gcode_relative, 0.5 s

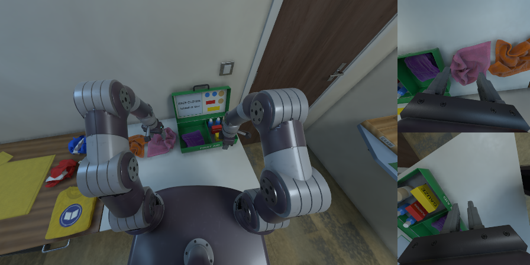R 388 -148 189, 0 0 -100, -100 9 0, 21. L 447 236 195, 10 -1 -100, 17 99 0, 64. Base. Head 0 54. Camera 16 -2 834, 58 0 -81, 0 -100 0

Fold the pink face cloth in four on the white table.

T1 G91 G1 X-0.7 Y1.6 Z0.6
T2 G91 G1 X-0.7 Y1.6 Z0.0
M100 (base) -34.5 87.2 4.0
